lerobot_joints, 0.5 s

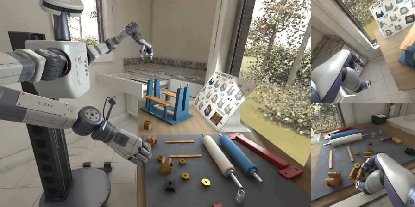R joints 66 102 -96 127 18 -24 124, 447 -393 889, 38 52 -77, 81 -59 0, 30, tips 21 27 123, 21 68 125, 4 75 125, -13 77 122, -28 78 109. L joints 125 76 -93 119 83 -91 53, 470 350 1150, 0 0 -100, -98 -20 0, 25, tips 15 -19 124, 15 -75 125, 6 -43 74, -10 -41 66, -22 -39 60. Torso joints 659. Base. Camera 449 -893 1258, 8 93 -35, 100 -7 4
{"right_j1.pos": 65.9, "right_j2.pos": 101.5, "right_j3.pos": -96.4, "right_j4.pos": 127.3, "right_j5.pos": 18.5, "right_j6.pos": -23.9, "right_j7.pos": 123.8, "right_grip.pos": 31, "right_thumb_x.pos": 21.1, "right_thumb_y.pos": 27.0, "right_thumb_z.pos": 123.1, "right_index_x.pos": 21.3, "right_index_y.pos": 67.7, "right_index_z.pos": 125.1, "right_middle_x.pos": 4.0, "right_middle_y.pos": 75.3, "right_middle_z.pos": 125.2, "right_ring_x.pos": -12.5, "right_ring_y.pos": 76.5, "right_ring_z.pos": 122.0, "right_little_x.pos": -27.5, "right_little_y.pos": 77.8, "right_little_z.pos": 108.9, "left_j1.pos": 125.0, "left_j2.pos": 75.7, "left_j3.pos": -93.0, "left_j4.pos": 119.2, "left_j5.pos": 82.6, "left_j6.pos": -91.1, "left_j7.pos": 53.3, "left_grip.pos": 26, "left_thumb_x.pos": 14.9, "left_thumb_y.pos": -18.7, "left_thumb_z.pos": 124.3, "left_index_x.pos": 15.3, "left_index_y.pos": -75.0, "left_index_z.pos": 125.3, "left_middle_x.pos": 6.3, "left_middle_y.pos": -43.4, "left_middle_z.pos": 74.4, "left_ring_x.pos": -10.1, "left_ring_y.pos": -40.6, "left_ring_z.pos": 65.8, "left_little_x.pos": -21.6, "left_little_y.pos": -38.9, "left_little_z.pos": 59.5, "t1.pos": 658.5, "forward.pos": 0.0, "left.pos": 0.0, "turn_left.pos": 0.0}

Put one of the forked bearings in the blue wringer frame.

{"right_j1.pos": 63.4, "right_j2.pos": 104.0, "right_j3.pos": -89.1, "right_j4.pos": 129.4, "right_j5.pos": 29.3, "right_j6.pos": -25.0, "right_j7.pos": 115.6, "right_grip.pos": 16, "right_thumb_x.pos": 21.4, "right_thumb_y.pos": 32.2, "right_thumb_z.pos": 121.8, "right_index_x.pos": 21.1, "right_index_y.pos": 62.6, "right_index_z.pos": 123.9, "right_middle_x.pos": 4.5, "right_middle_y.pos": 76.1, "right_middle_z.pos": 125.0, "right_ring_x.pos": -12.5, "right_ring_y.pos": 76.4, "right_ring_z.pos": 122.0, "right_little_x.pos": -27.5, "right_little_y.pos": 77.6, "right_little_z.pos": 108.9, "left_j1.pos": 125.0, "left_j2.pos": 75.7, "left_j3.pos": -93.0, "left_j4.pos": 119.2, "left_j5.pos": 82.6, "left_j6.pos": -91.1, "left_j7.pos": 53.3, "left_grip.pos": 26, "left_thumb_x.pos": 15.0, "left_thumb_y.pos": -18.8, "left_thumb_z.pos": 124.0, "left_index_x.pos": 15.5, "left_index_y.pos": -74.6, "left_index_z.pos": 125.5, "left_middle_x.pos": 6.3, "left_middle_y.pos": -43.4, "left_middle_z.pos": 74.7, "left_ring_x.pos": -10.1, "left_ring_y.pos": -40.6, "left_ring_z.pos": 65.6, "left_little_x.pos": -21.4, "left_little_y.pos": -38.8, "left_little_z.pos": 59.5, "t1.pos": 658.5, "forward.pos": 0.0, "left.pos": 0.0, "turn_left.pos": 0.0}
